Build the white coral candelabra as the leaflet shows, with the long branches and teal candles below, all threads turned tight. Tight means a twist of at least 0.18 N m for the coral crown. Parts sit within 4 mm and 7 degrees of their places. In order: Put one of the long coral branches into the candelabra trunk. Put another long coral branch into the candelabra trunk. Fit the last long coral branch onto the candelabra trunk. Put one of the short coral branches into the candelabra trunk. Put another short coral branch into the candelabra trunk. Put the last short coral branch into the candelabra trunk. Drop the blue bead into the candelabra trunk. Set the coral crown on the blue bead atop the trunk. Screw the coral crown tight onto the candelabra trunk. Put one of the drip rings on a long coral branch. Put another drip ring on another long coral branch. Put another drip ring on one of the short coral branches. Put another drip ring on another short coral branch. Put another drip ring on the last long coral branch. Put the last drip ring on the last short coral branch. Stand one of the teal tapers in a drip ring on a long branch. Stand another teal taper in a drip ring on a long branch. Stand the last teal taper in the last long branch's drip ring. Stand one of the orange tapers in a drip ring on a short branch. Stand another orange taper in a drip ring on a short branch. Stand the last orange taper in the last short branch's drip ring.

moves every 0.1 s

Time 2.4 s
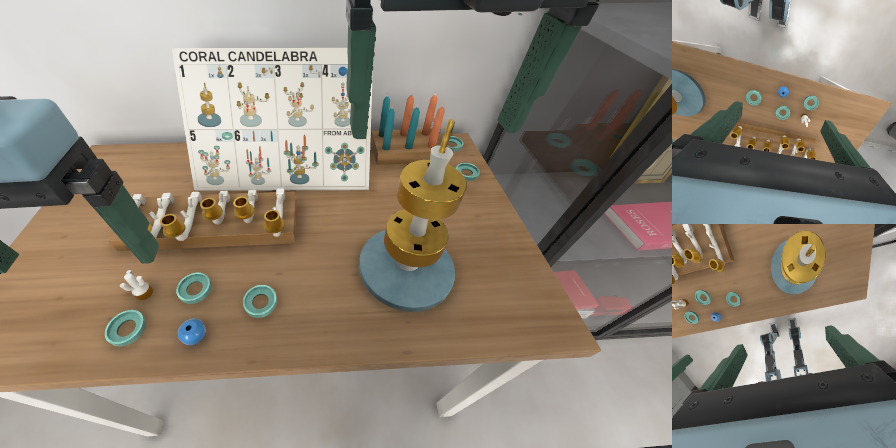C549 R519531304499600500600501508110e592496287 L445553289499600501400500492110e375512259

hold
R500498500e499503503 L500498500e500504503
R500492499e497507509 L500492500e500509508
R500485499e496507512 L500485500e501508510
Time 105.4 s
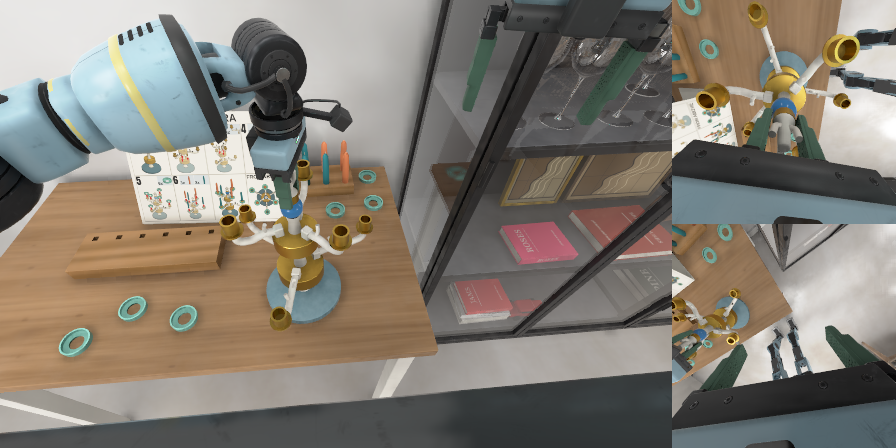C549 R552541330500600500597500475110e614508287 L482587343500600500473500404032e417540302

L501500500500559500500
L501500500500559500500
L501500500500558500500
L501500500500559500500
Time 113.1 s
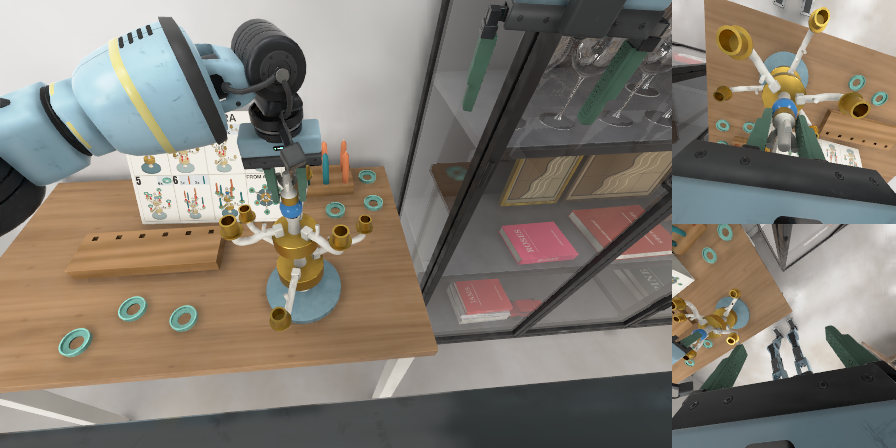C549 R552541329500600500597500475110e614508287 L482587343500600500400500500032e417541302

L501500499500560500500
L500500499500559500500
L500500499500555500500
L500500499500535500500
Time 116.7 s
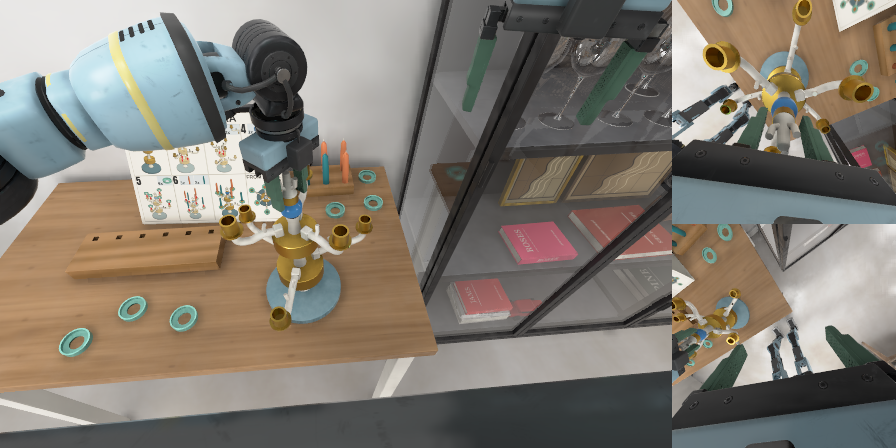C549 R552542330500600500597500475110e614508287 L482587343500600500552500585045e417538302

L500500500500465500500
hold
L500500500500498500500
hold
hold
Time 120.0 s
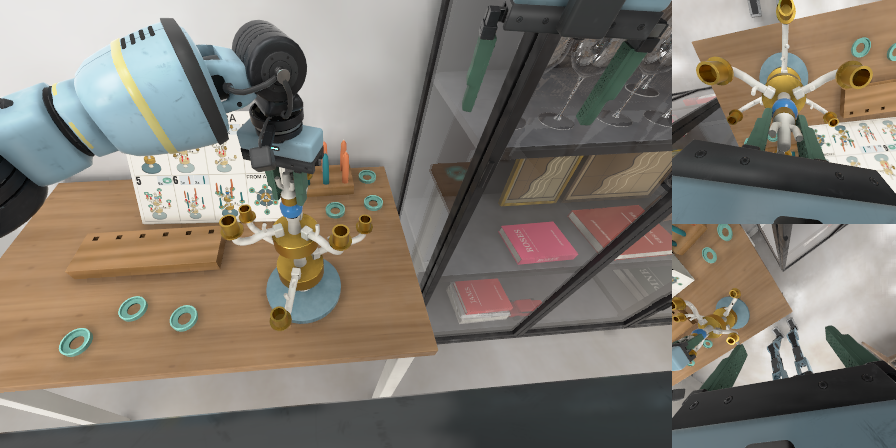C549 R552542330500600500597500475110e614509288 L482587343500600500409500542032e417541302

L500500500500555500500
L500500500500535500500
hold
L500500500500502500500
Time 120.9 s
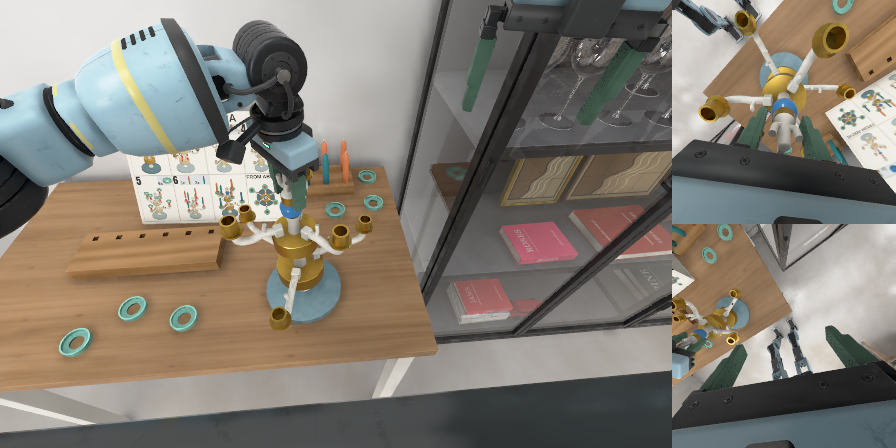C549 R552542330500600500597500475110e614508287 L482587343499600500435500576045e417541302

L500500500500496500500
L500500500500476500500
L500500500500454500500e499496500
L500500500500443500500
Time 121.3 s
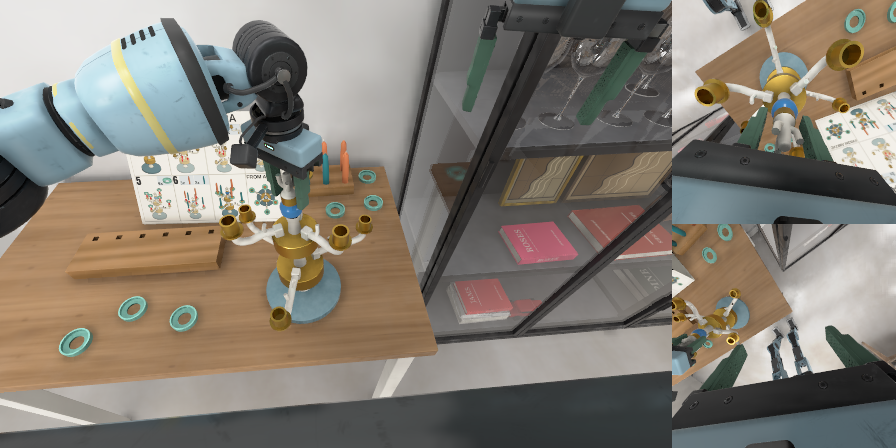C549 R552542330500600500597500475110e614508287 L482587343500600500413500549045e417540302

L500500500500441500500
L500500500500441500500
L500500500500441501500
L500500500500441501500
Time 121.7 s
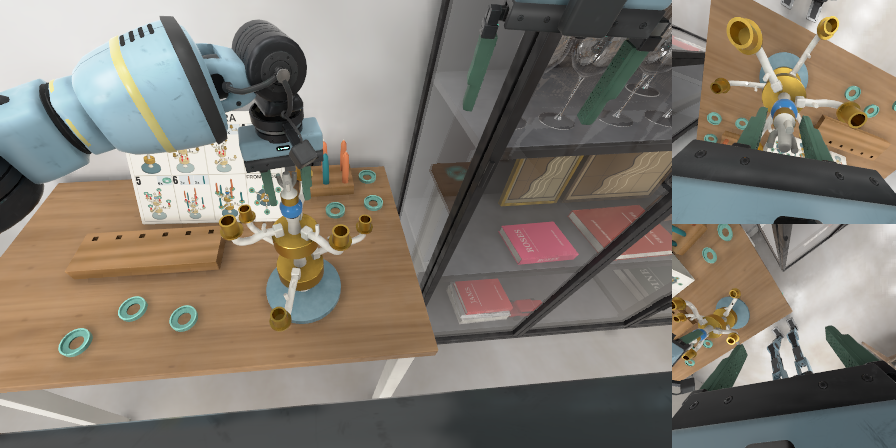C549 R552541329500600501597500475110e614508287 L482587343500600500406499465045e417540302

L500500500501441500500
L500500500501441500500
L500500500500441500500
L500500500500441500500
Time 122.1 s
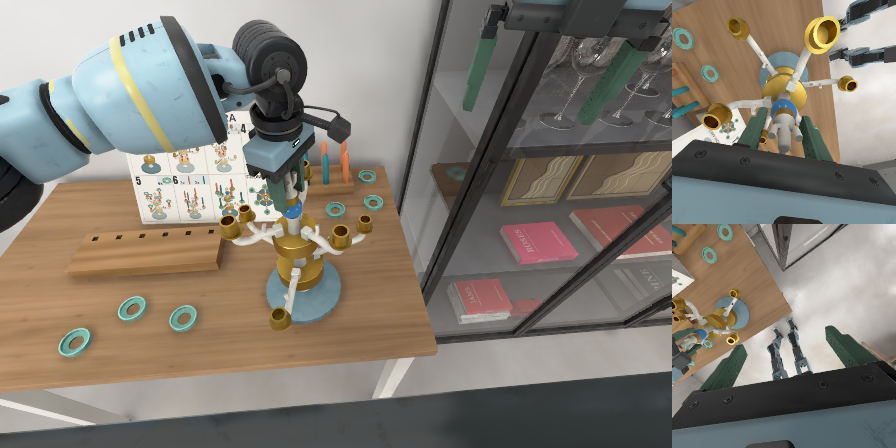C549 R552541329500600500597500475110e614508287 L482587343500600500466500406045e417540302

L500500500500441500500
L500500500500441500500
L500500500500440500500
L500500500500440501500
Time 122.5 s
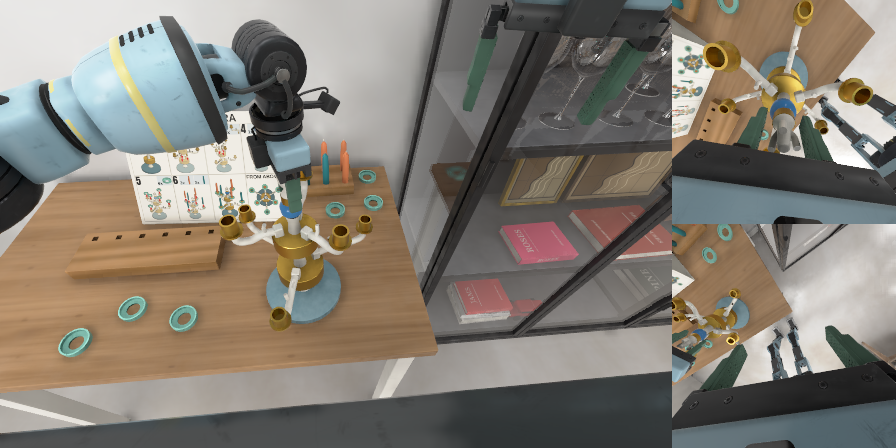C549 R552541329500600500597500475110e614508287 L482587343500600500551500414045e417540302

L500500500500441501500e501496500
L500500500501442500500
L500500500501441500500
L500501500500441500500
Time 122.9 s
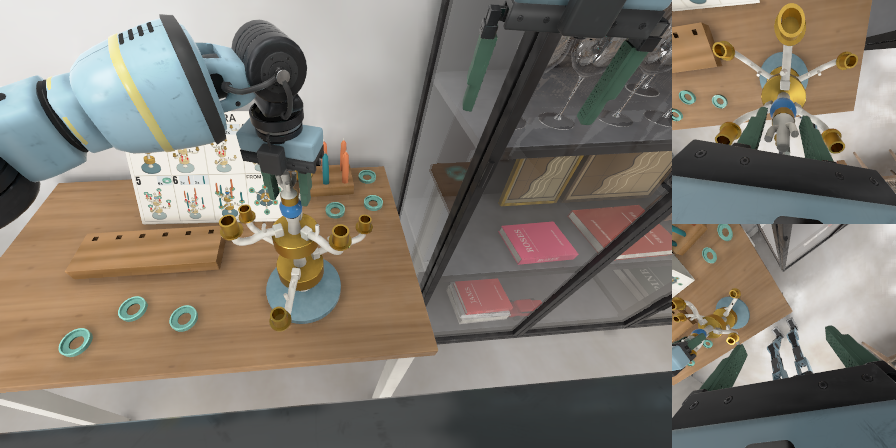C549 R552541329500600500597500475110e614508287 L482587343500600500599500483045e417539302

L500500500500441500500
L500500500500441500500
L500500500500441500500
L500500500500441500500
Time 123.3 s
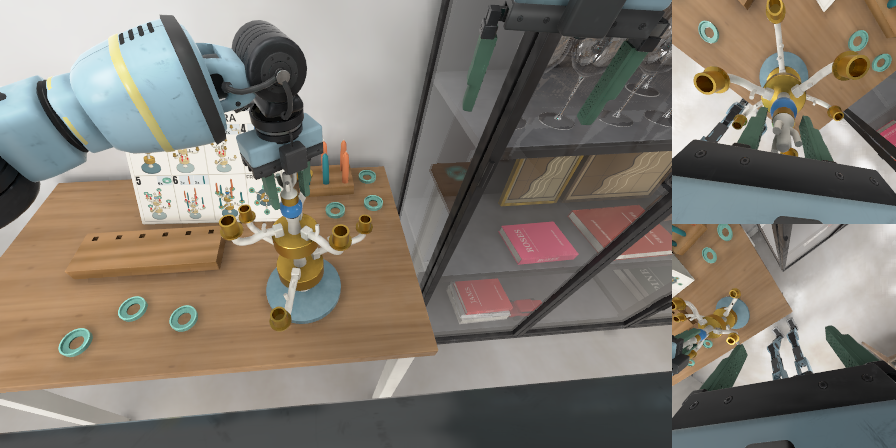C549 R552541329500600500597500475110e614508287 L482587343500600500576500565045e417539302

L500500500500445501500
L500500500500465500500
L500500500500487500500
hold
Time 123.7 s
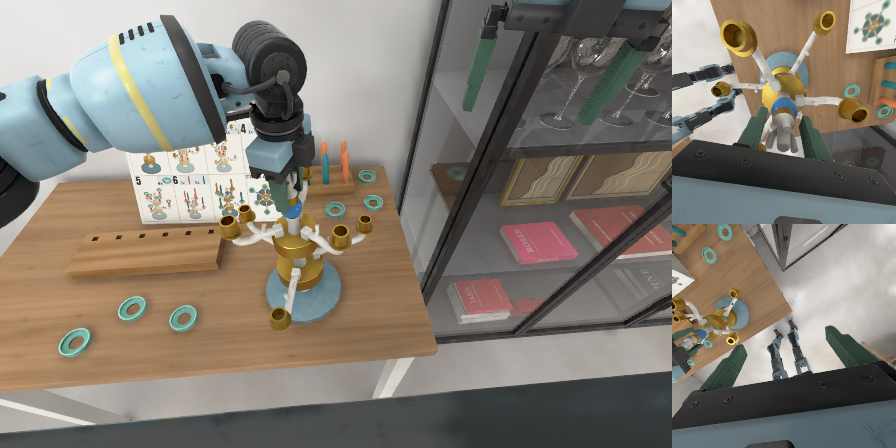C549 R552541329500600500597500475110e614508287 L482587343500600500533500594045e417539302

hold
L500500500500500500460
L500500500500500500460
L500500500500500500461
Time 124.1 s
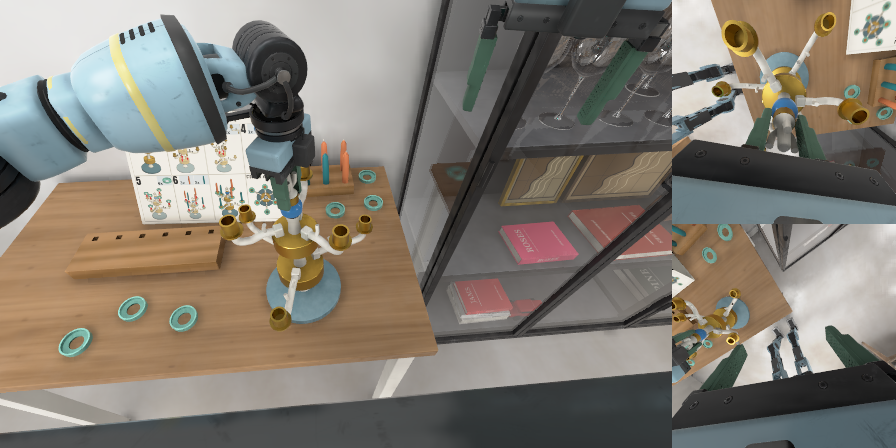C549 R552541329500600500597500475110e614508287 L482587343499600500533500594033e417539302

hold
L500500500500504500500
L500500500500524500500
L500500500500546500500
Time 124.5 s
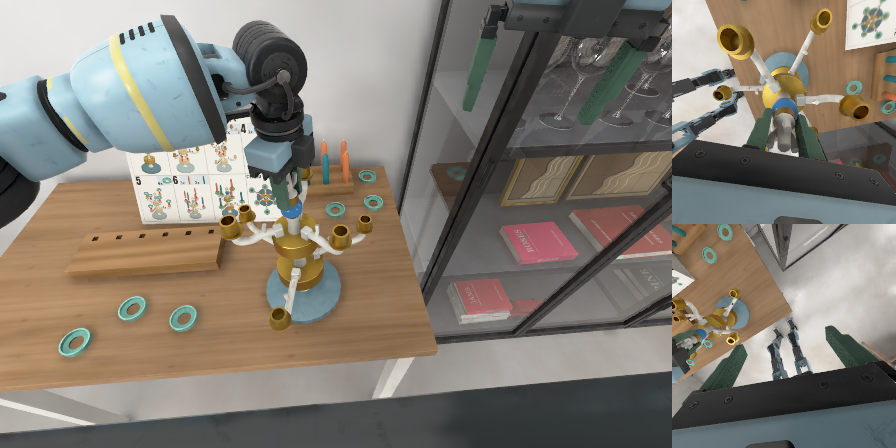C549 R552541329500600500597500475110e614508287 L482587343499600500546500589032e417539302

L500500500500557500500
L500500500499559500500
L500500500499559500500
L500500501500559500500
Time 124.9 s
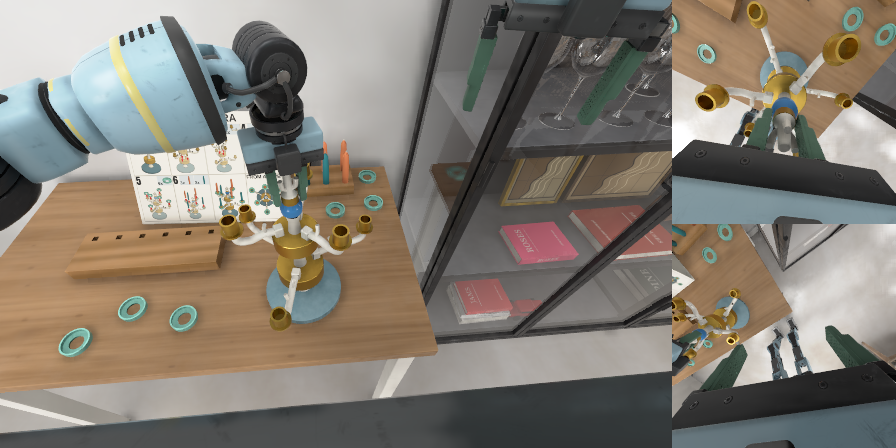C549 R552541329500600500597500475110e614508287 L482587343499600500597500524032e417540302

L500500501500560500500
L501500501500560500500
L501500500499559500500
L501500500499556500500e501497500
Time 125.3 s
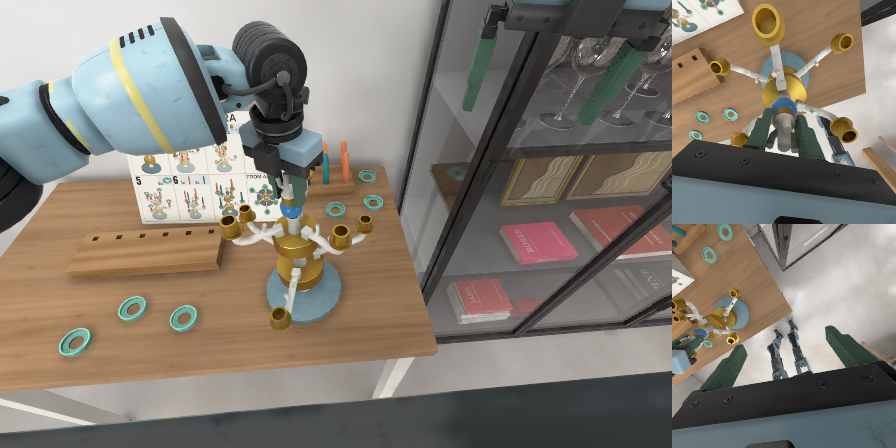C549 R552541329500600501597500475110e614508287 L482587343499600500581501441032e417540302

L501500500499543500500
L501500500500529499500
L501500500500522499500
L501500500499520500500
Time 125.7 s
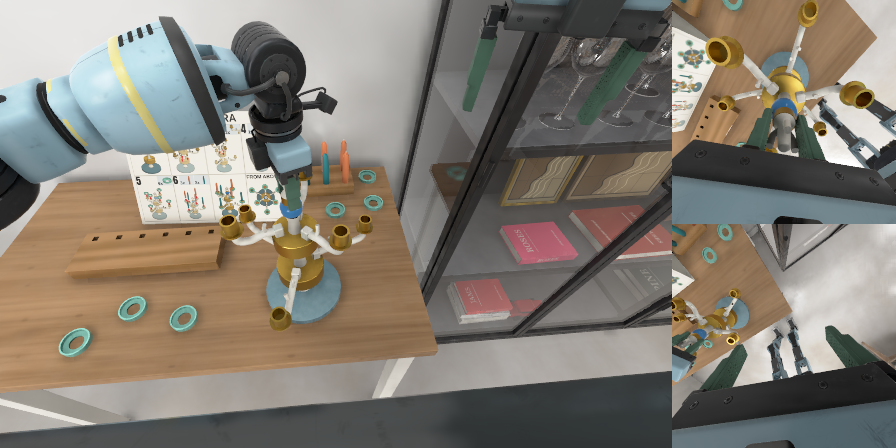C549 R552541330500600500597500475110e614508287 L482588343500600501542501409032e417539301

L501500500499519500500
L501500500499522500500
L501500500500536500500
L501500500499550500500
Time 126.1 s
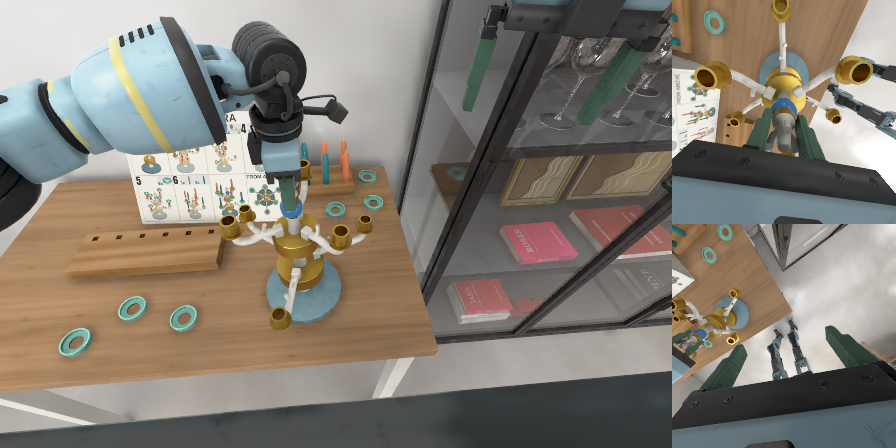C549 R552541329500600500597500475110e614508287 L482588343500600500504500400032e417540302

L501500500499557500500
L501500500500559500500
L501500500500560500500
L501500500499559500500
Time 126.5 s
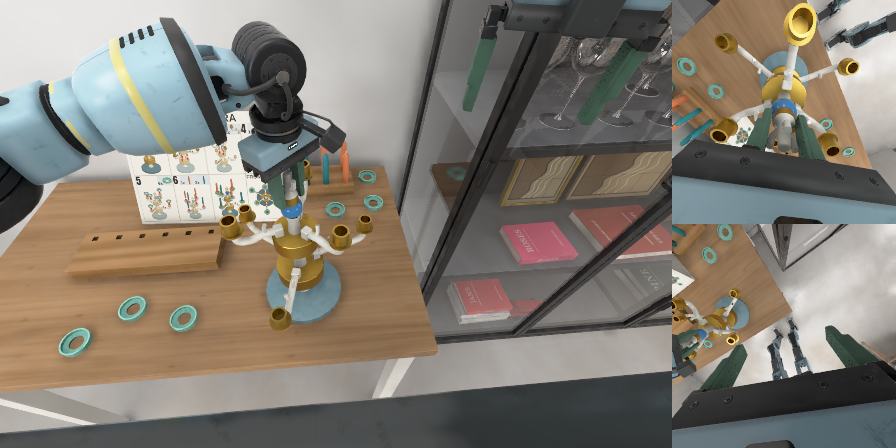C549 R552541329500600500597500475110e614508287 L482588343500600500427500431032e417540302

L501500500499559500500
L501500500500559500500
L501500500500559500500
L501500499500559500500
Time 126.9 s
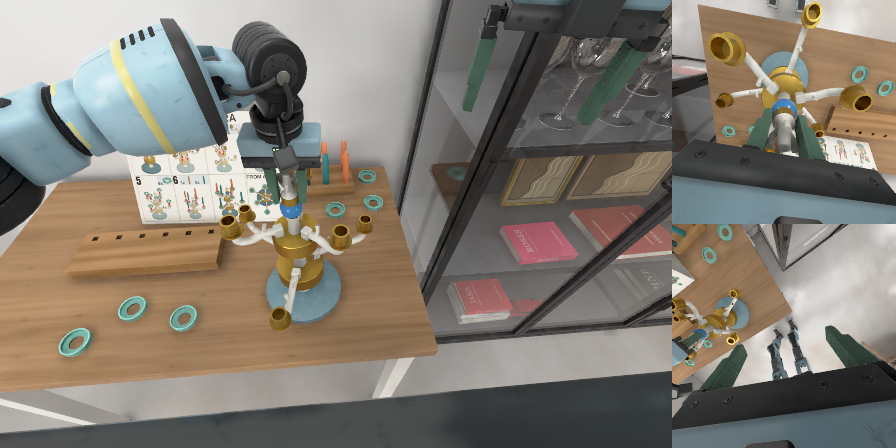C549 R552541329500600500597500475110e614508287 L482588343500600500401500511032e417541302

L501500499500559500500
L500500499499556500500
L500500499499535500500
L500500500500513500500
